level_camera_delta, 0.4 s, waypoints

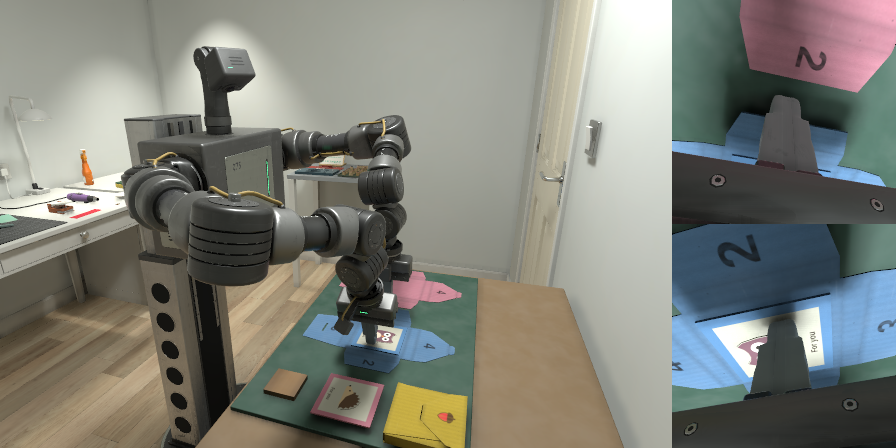R 66 493 727, 12 94 32, -94 1 33, 0. L 113 488 863, 1 100 3, 94 0 -33, 0. Base. Camera 521, 0 32 95, 100 1 0

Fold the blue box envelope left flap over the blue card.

R500507500500500500500 L494486482505500499501 B500500500
